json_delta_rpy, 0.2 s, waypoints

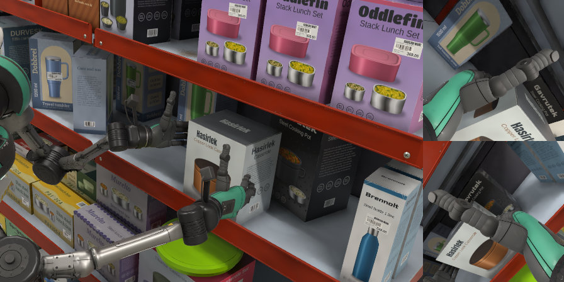R 619 -65 1281, -15 99 -6, 99 14 -9, 80, tips 123 19 41, 22 111 122, 4 117 123, -13 112 120, -29 103 103. L 568 160 1290, 97 -24 -4, -23 -97 11, 81, tips 123 -19 41, 21 -113 121, 4 -117 124, -13 -112 120, -29 -103 103. Camera 481 -1069 1832, 9 91 -41, 99 -6 10

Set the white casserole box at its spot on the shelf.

{"right": {"position": {"x": -0.4, "y": 1.2, "z": -0.1}, "rotation": {"roll": -0.9, "pitch": 0.1, "yaw": 0.0}, "grip": 0.84, "thumb": {"thumb_x": 0.5, "thumb_y": -0.1, "thumb_z": 0.1}, "index": {"index_x": 0.5, "index_y": 1.3, "index_z": -0.7}, "middle": {"middle_x": 0.1, "middle_y": 0.1, "middle_z": -0.1}, "ring": {"ring_x": -0.1, "ring_y": 0.2, "ring_z": -0.1}, "little": {"little_x": 0.9, "little_y": 1.4, "little_z": -0.5}}, "left": {"position": {"x": -9.3, "y": -13.8, "z": -3.7}, "rotation": {"roll": 0.3, "pitch": 0.5, "yaw": -0.3}, "grip": 0.83, "thumb": {"thumb_x": -0.4, "thumb_y": 0.3, "thumb_z": 0.9}, "index": {"index_x": 0.1, "index_y": -0.8, "index_z": -0.3}, "middle": {"middle_x": 0.2, "middle_y": 0.4, "middle_z": 0.2}, "ring": {"ring_x": -0.3, "ring_y": -0.7, "ring_z": -0.3}, "little": {"little_x": 0.9, "little_y": -1.4, "little_z": -0.6}}}
